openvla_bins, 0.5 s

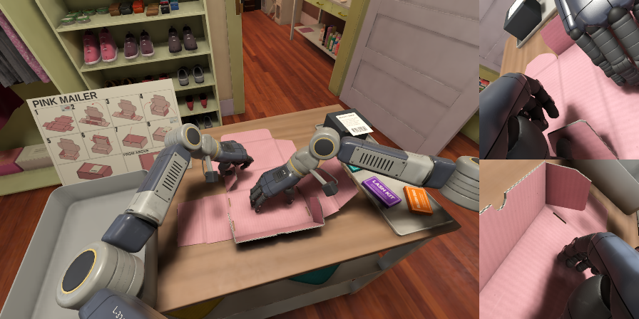R 99 132 647, 3 67 74, -98 18 -13, 84, tips 16 -3 124, 21 96 125, 4 96 126, -12 97 122, -28 97 106. L -9 38 702, 6 55 83, -91 37 -17, 16, tips 17 -24 107, 17 -66 108, 6 -44 74, -10 -40 66, -21 -39 60. Base. Camera 584, -5 -68 -73

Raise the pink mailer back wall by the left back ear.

128 128 128 128 128 128 184 127 128 128 128 128 128 127 129 127 128 128 128 128 128 128 105 132 124 147 141 170 14 129 124 128 129 134 128 128 128 128 128 128 128 128 128 128 128 128 128
